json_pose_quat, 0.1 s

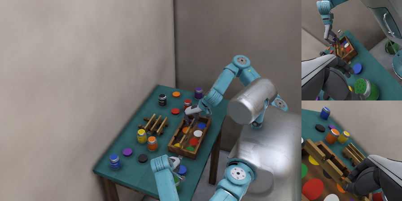R 472 -81 938, 0 -1 -100, 98 20 -1, 4, tips 16 37 125, 21 57 125, 4 56 125. L 372 266 947, 0 0 -100, -26 97 0, 56, tips 15 -11 124, 21 -83 126, 4 -83 125. Base. Camera -55 914 2004, 49 -61 -62, -82 -57 -8
{"right": {"position": [0.472, -0.081, 0.938], "rotation": [0.002, 0.632, 0.775, -0.005], "gripper": 0.004, "thumb": [0.016, 0.037, 0.125], "index": [0.021, 0.057, 0.125], "middle": [0.004, 0.056, 0.125]}, "left": {"position": [0.372, 0.266, 0.947], "rotation": [0.000, -0.131, 0.991, 0.001], "gripper": 0.056, "thumb": [0.015, -0.011, 0.124], "index": [0.021, -0.083, 0.126], "middle": [0.004, -0.083, 0.125]}, "base": [0.000, 0.000, 0.000]}

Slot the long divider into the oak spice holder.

{"right": {"position": [0.472, -0.081, 0.936], "rotation": [0.002, 0.625, 0.780, -0.006], "gripper": 0.000, "thumb": [0.016, 0.052, 0.120], "index": [0.020, 0.049, 0.122], "middle": [0.005, 0.050, 0.123]}, "left": {"gripper": 0.057}}
